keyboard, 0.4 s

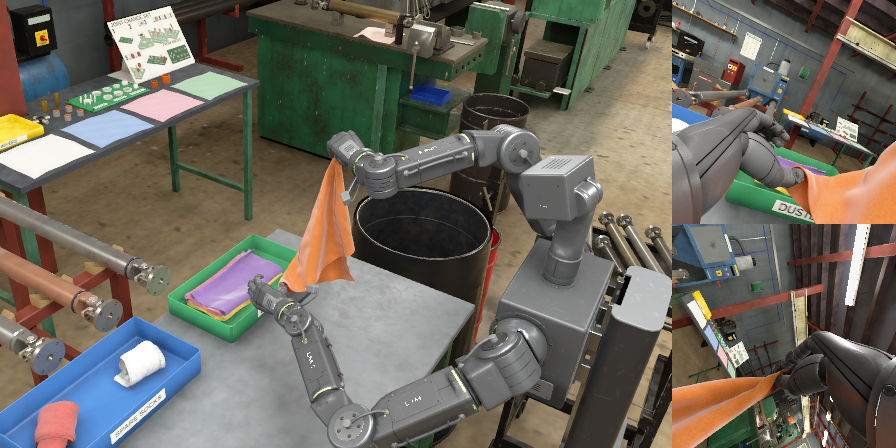R 42 674 1379, -8 56 82, -65 -66 38, 0, tips 13 36 104, 21 44 106, 3 41 105, -11 39 103, -23 40 92. L -98 992 1308, 1 30 95, 96 26 -9, 41, tips 13 -13 105, 18 -66 105, 3 -66 105, -11 -66 102, -23 -68 92. Base. Camera 2010, 3 53 85, 100 -6 0

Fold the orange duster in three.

L> d4 r13 s51 i2 q3 l4 x1
